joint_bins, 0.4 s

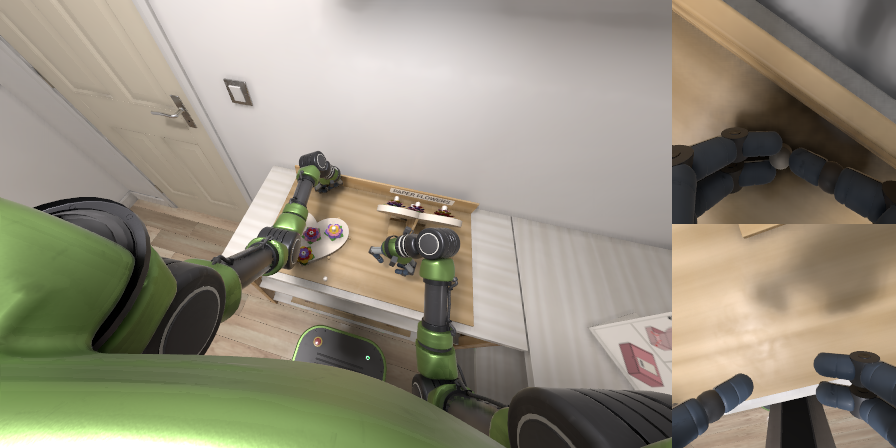R joints -14 -5 127 37 -101 128, 398 -73 111, 0 0 -100, -17 -99 0, 42, tips 0 -30 130, 12 29 131, -12 29 131. L joints 4 30 62 29 -66 105, 720 238 12, 18 17 -97, 51 -86 -6, 6, tips 0 12 129, 12 -10 130, -12 -12 131. Torso joints 621. Base. Camera 99 19 811, 49 14 -86, 28 -96 0

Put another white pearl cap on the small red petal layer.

128 128 128 128 128 128 84 128 128 128 128 128 128 128 128 128 129 109 158 126 118 133 0 128 128 128 128 128 128 128 128 128 128 128 128 128
